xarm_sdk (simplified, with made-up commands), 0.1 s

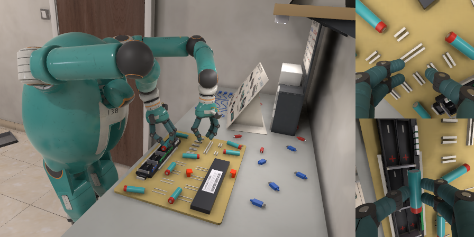R 329 35 55, 34 9 -94, 94 -3 34, 12, tips 0 -14 145, 12 15 146, -12 15 146. L 458 122 72, 4 4 -100, -64 -76 -5, 28, tips 0 23 146, 12 -22 146, -12 -22 147. Base. Camera 680 -846 550, -31 87 -38, 93 35 6
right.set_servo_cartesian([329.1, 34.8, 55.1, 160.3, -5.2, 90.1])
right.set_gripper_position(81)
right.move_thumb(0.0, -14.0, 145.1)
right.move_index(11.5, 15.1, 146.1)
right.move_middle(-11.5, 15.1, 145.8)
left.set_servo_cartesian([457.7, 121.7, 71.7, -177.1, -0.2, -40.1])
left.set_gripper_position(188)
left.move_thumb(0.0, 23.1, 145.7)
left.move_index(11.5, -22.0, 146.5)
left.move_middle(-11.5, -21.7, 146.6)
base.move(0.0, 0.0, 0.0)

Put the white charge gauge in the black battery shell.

right.set_servo_cartesian([329.1, 38.8, 53.2, 160.2, -5.5, 90.2])
right.set_gripper_position(0)
right.move_thumb(0.0, -0.3, 139.0)
right.move_index(11.5, 2.5, 140.9)
right.move_middle(-11.5, 2.5, 140.9)
left.set_servo_cartesian([510.6, 129.8, 66.7, -177.1, -0.2, -15.6])
left.set_gripper_position(189)
left.move_thumb(0.0, 22.7, 145.6)
left.move_index(11.5, -22.1, 146.4)
left.move_middle(-11.5, -21.8, 146.6)
base.move(0.1, 0.0, 0.0)
